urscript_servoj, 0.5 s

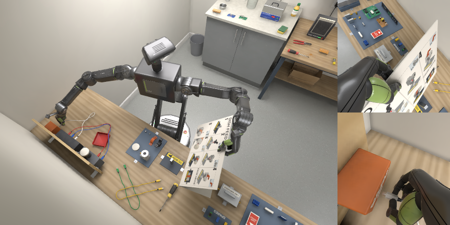R joints 53 73 -66 54 63 -59 104, 453 -708 60, 39 15 -91, -26 -93 -26, 0, tips 18 35 106, 19 56 108, 7 45 62, -10 44 55, -22 42 50. L joints 4 95 27 87 -80 93 -105, 413 502 404, 22 -66 -72, -49 -71 50, 0, tips 22 -46 121, 23 -59 124, 6 -52 122, -10 -43 56, -22 -42 51. Torso joints 440. Base. Camera 823 412 1364, -48 -22 -85, -33 94 -5
servoj([0.9320, 1.2708, -1.1539, 0.9472, 1.1065, -1.0280, 1.8164]) # right
rq_move(254) # right
set_thumb([0.018, 0.035, 0.106]) # right
set_index([0.019, 0.056, 0.108]) # right
set_middle([0.007, 0.045, 0.062]) # right
set_ring([-0.010, 0.044, 0.055]) # right
set_little([-0.022, 0.042, 0.050]) # right
servoj([0.0683, 1.6630, 0.4720, 1.5106, -1.3906, 1.6175, -1.8295]) # left
rq_move(255) # left
set_thumb([0.022, -0.046, 0.121]) # left
set_index([0.023, -0.059, 0.124]) # left
set_middle([0.006, -0.052, 0.122]) # left
set_ring([-0.010, -0.043, 0.056]) # left
set_little([-0.022, -0.042, 0.051]) # left
set_torso([0.440])
set_base([0.000, 0.000, 0.0000])

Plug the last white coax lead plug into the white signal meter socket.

servoj([0.9555, 1.2316, -1.1461, 0.8831, 1.1003, -1.0327, 1.7799]) # right
rq_move(255) # right
set_thumb([0.019, 0.050, 0.097]) # right
set_index([0.022, 0.040, 0.098]) # right
set_little([-0.021, 0.041, 0.050]) # right
servoj([0.0669, 1.6645, 0.4721, 1.5060, -1.3851, 1.6175, -1.8305]) # left
set_thumb([0.018, -0.086, 0.087]) # left
set_index([0.019, -0.033, 0.110]) # left
set_middle([0.004, -0.034, 0.110]) # left
set_ring([-0.010, -0.044, 0.056]) # left
set_little([-0.021, -0.041, 0.052]) # left
set_base([0.000, 0.000, 0.0002])
